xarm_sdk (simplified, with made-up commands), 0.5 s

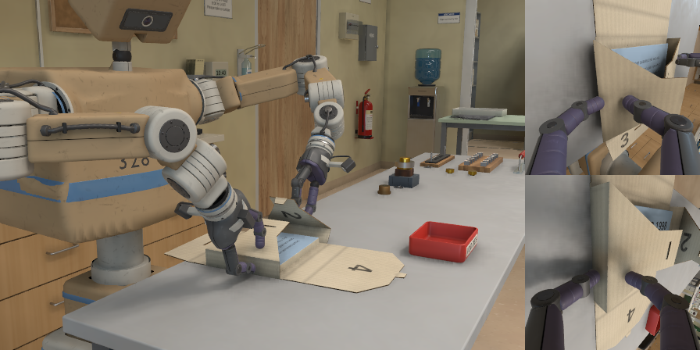R 391 -105 35, 0 70 -71, 0 71 70, 29, tips 0 -23 146, 0 22 146. L 370 121 49, 0 -68 -74, 0 -74 68, 20, tips 0 20 145, 0 -17 145. Base. Camera 826 -892 338, -46 87 -19, 88 47 0
right.set_servo_cartesian([391.1, -105.2, 34.9, 135.6, -0.1, 179.9])
right.set_gripper_position(194)
right.move_thumb(0.0, -22.9, 146.1)
right.move_index(0.0, 22.5, 146.3)
left.set_servo_cartesian([369.6, 120.8, 48.8, 137.5, 0.1, 0.0])
left.set_gripper_position(138)
left.move_thumb(0.0, 19.7, 144.8)
left.move_index(0.0, -17.3, 145.1)
base.move(0.0, 0.0, 0.0)

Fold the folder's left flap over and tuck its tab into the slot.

right.set_servo_cartesian([391.1, -103.6, 40.1, 150.7, 0.1, 179.9])
right.set_gripper_position(197)
right.move_thumb(0.0, -22.8, 146.1)
right.move_index(0.0, 22.6, 146.3)
left.set_servo_cartesian([369.6, 139.8, 27.3, 134.2, 0.3, 0.0])
left.set_gripper_position(209)
left.move_thumb(0.0, 24.7, 146.6)
left.move_index(0.0, -22.7, 147.2)
base.move(0.2, -0.1, 0.0)
